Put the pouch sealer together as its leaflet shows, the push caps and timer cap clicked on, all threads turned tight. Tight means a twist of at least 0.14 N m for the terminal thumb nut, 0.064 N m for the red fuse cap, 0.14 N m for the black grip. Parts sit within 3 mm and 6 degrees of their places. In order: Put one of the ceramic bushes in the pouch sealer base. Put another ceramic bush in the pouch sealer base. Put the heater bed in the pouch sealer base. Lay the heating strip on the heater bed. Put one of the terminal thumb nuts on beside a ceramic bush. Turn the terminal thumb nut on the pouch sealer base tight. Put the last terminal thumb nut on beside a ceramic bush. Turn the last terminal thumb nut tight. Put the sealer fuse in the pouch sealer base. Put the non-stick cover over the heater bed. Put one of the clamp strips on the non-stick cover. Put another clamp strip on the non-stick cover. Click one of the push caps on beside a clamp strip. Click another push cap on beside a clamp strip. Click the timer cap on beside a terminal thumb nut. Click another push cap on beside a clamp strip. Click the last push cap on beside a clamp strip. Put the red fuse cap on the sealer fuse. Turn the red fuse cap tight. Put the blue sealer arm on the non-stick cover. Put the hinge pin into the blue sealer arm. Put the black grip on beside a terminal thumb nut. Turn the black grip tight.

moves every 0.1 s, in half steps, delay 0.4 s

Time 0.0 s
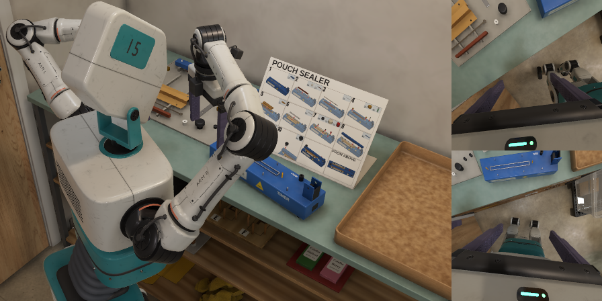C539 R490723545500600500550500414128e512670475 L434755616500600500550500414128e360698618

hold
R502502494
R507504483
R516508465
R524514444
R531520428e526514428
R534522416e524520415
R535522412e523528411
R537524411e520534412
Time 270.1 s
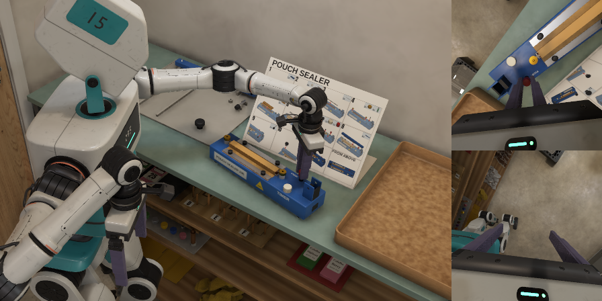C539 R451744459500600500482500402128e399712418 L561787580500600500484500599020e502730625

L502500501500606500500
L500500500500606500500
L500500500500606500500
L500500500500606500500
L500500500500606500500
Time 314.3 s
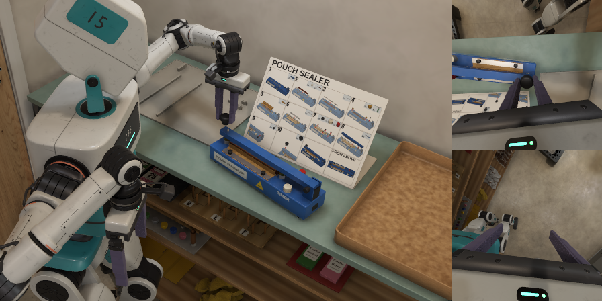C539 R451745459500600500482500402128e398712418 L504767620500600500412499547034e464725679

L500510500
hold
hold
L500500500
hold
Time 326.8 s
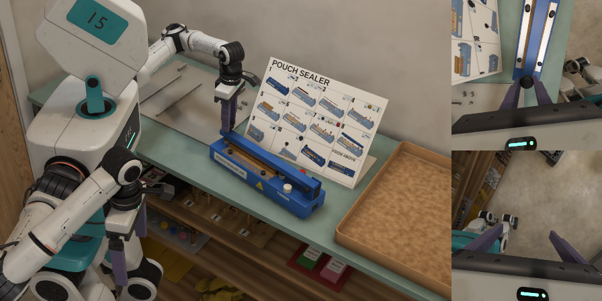C539 R451744459500600500482500402128e398712418 L506776623500600500456500410034e462729680

hold
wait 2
L500500500500492500500
L500500500500456500500e496492501
L500500500500416500500
L500500500498398499500
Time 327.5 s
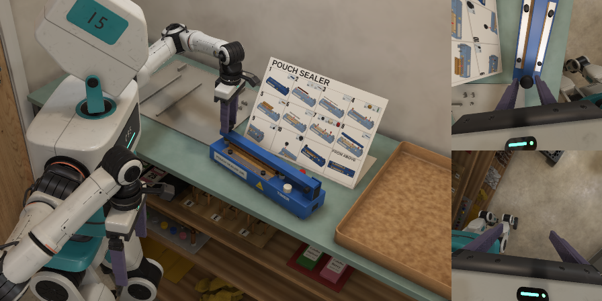C539 R451744459500600500482500402128e398712418 L506776623500600500456500410045e462729680

L500500500500394500500
L500500500500394500500
L500500500500394500500
L500500500500394500500
L500500500500396500500
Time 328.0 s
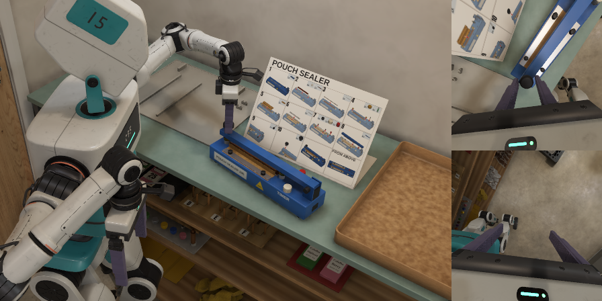C539 R451744459500600500482500402128e398712418 L506776623500600500508500400045e461728680

L500500500500396500500e496492501
L500500500500394500500
L500498500500394500500
L500500500500394500500
L500500500500394500500
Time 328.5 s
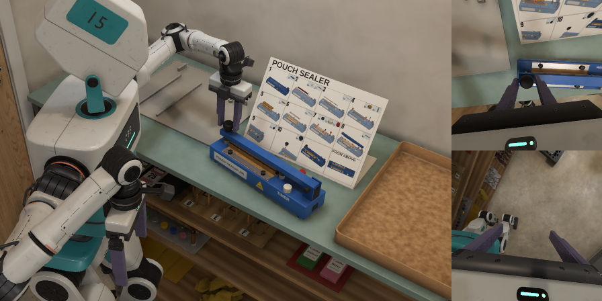C539 R451744459500600500482500402128e398712418 L506776623500600500588500453045e462729680

L500500500500396500500
L500500500500396500500
L500500500501394498500
L500500500501394498500
L500500500500394500500e498494499
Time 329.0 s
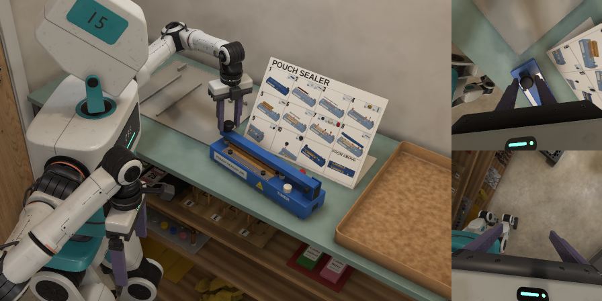C539 R451744459500600500482500402128e398712418 L506776623500600500587500550045e462728680

L500500500500396500500
L500500500500396500500
L500500500500394500500
L500500500500394500500
L500500500500394500500
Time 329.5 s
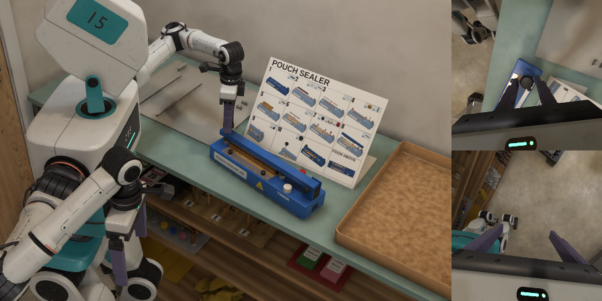C539 R451745459500600500482500402128e398712418 L506776623500600500504500600045e461728680

L500500500500394500500
L500500500500396500500e495494503
L500500500500402500500
L500500500500440500500
L500502500500480500500
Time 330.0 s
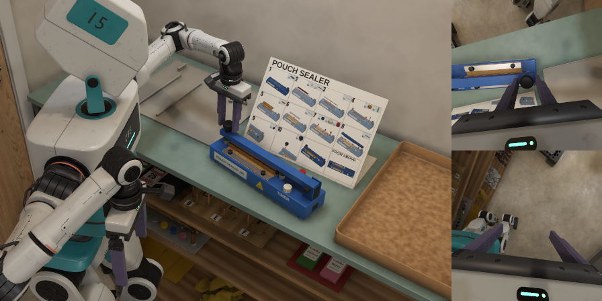C539 R451744459500600500482500402128e398712418 L506776623500600500418500557045e461728680

L500500500
hold
L500500500500500500484
hold
hold
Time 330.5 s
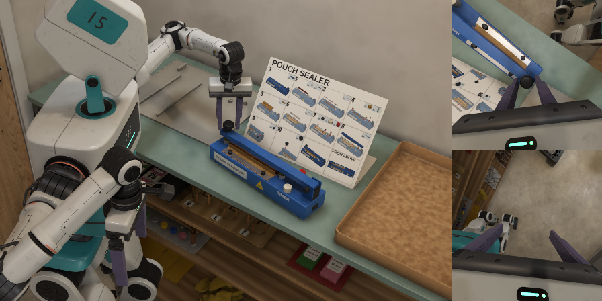C539 R451744459500600500482500402128e398712418 L506776623500600500400500493045e461727681

hold
L500500500500508500500
L500500500500546500500
L500500500500584500500
L500500500500602500500
L500500500500606500500
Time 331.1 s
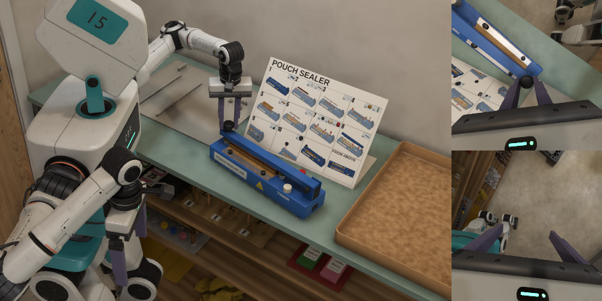C539 R451744459500600500482500402128e398712418 L506776623500600500400500493034e461727681

L500500500500606500500
L500500500500606500500
L500500500500604500500e498494499
L500500500500604500500
L500500500500606500500
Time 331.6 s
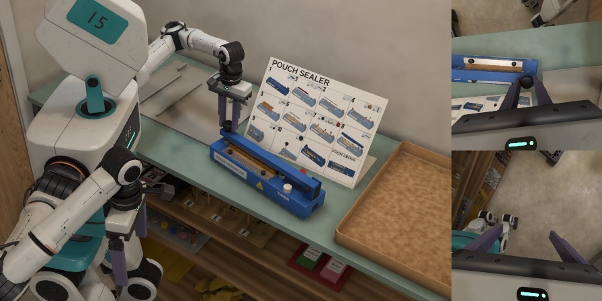C539 R451744459500600500482500402128e398712418 L506776623500600500422500562034e461728681

L500500500500606500500
L500500500500606500500
L500500500500606500500
L500500500500606500500
L500500500500606500500
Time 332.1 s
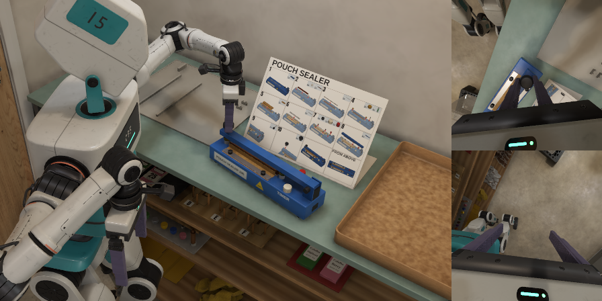C539 R451744459500600500482500402128e398712418 L506776623500600500510500599034e461727681

L500500500500606500500e498496499
L500500500500604500500
L500500500500604500500
L500500500500606500500
L500500500500606500500
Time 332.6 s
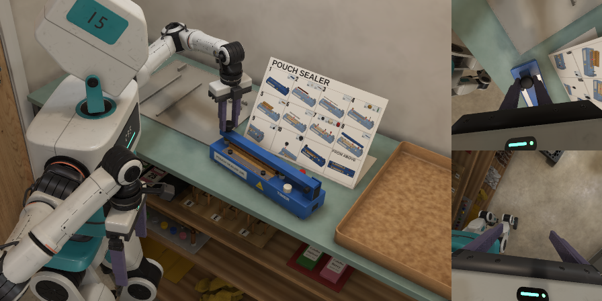C539 R451744459500600500482500402128e398712418 L506776623500600500590500544034e462728680

L500500500500606500500
L500500500500606500500
L500500500500606500500e498496499
L500500500500606500500
L500500500500604500500
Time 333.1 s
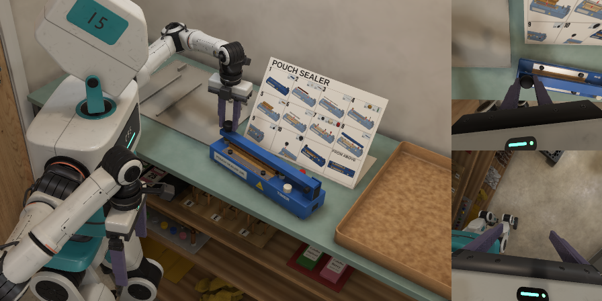C539 R451744459500600500482500402128e398712418 L506776623500600500585500448034e462728680

L500500500500604500500
L500500500500598500500
L500500500500562500500
L500500500500522500500
hold
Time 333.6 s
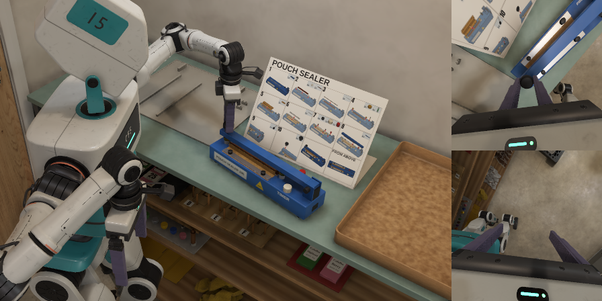C539 R451744459500600500482500402128e398712418 L506776623500600500502500400034e461729680

hold
L500500500500500500511
hold
hold
hold
L500500500500492500500
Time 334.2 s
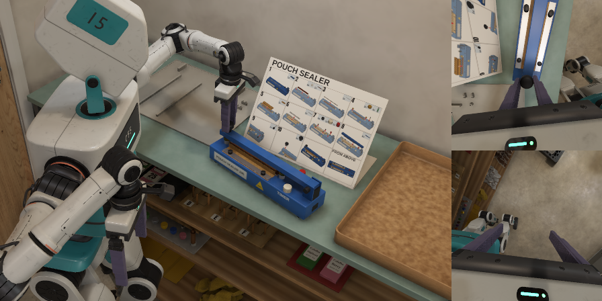C539 R451744459500600500482500402128e398712418 L506776623500600500456500410034e462729680

L500500500500454500500
L500500500500416500500
L500500500500398500500e498494499
L500500500500394500500
L500500500500394500500
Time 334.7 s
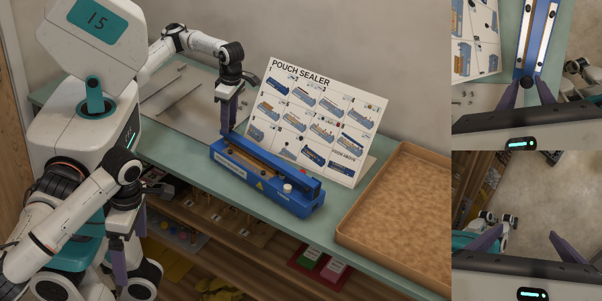C539 R451744459500600500482500402128e398712418 L506776623500600500462500407045e462729680

L500500500500396500500
L500500500500396500500
L500500500498394499500
L500500500498394499500
L498500499500394500500e498494499
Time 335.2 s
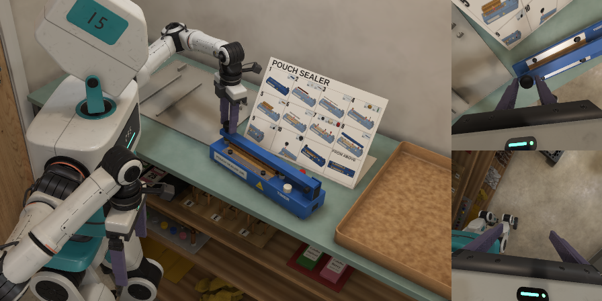C539 R451744459500600500482500402128e398712418 L506776623500600500555500416045e462728680

L500500500500394500500
L501500498500396500500
L500500500500396500500
L500500500500394500500
L500500500500394500500
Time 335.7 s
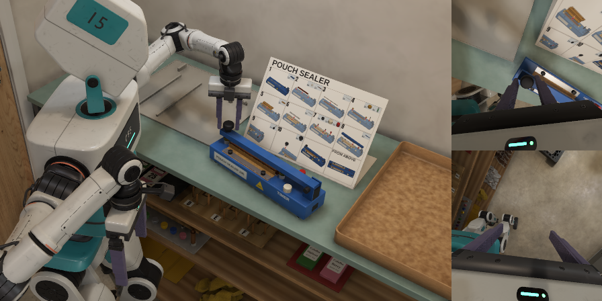C539 R451744459500600500482500402128e398712418 L506776623500600500600500502045e461728680

L500500500500394500500
L500500500500394500500e498494499
L500500500500396500500
L500498500500396500500
L500500500500394500500
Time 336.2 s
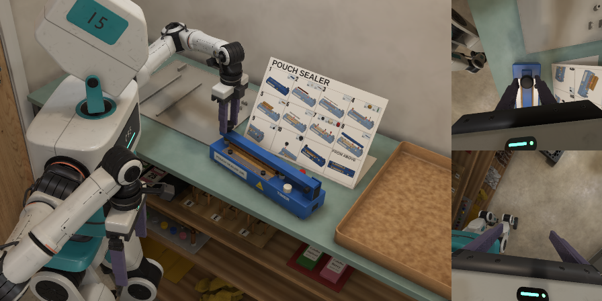C539 R451744459500600500482500402128e398712418 L506776623500600500552500585045e462728680

L500500500500394500500
L500500500500394500500
L500500500500394500500e498494499
L500500500500396500500
L500500500500396500500
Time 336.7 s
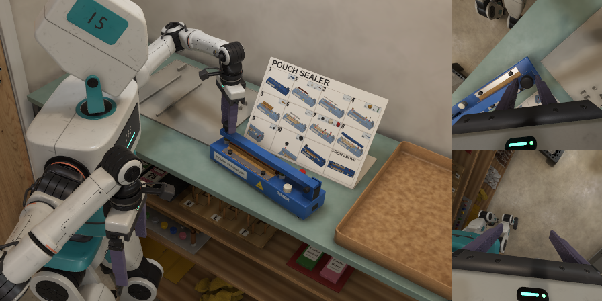C539 R451744459500600500482500402128e398712418 L506776623500600500455500590045e461728680

L500500500500402500500
L500500500500438500500
hold
hold
hold
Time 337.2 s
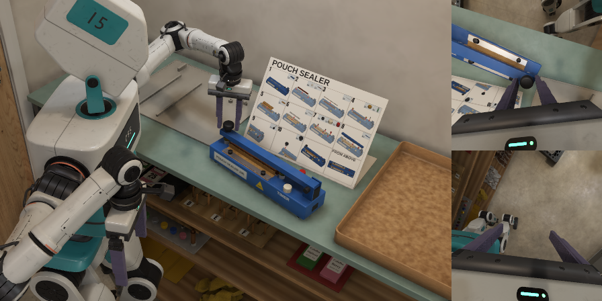C539 R451744459500600500482500402128e398712418 L506776623500600500401500511045e461727681

L500500500500500500483
hold
hold
hold
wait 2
L500500500500524500500
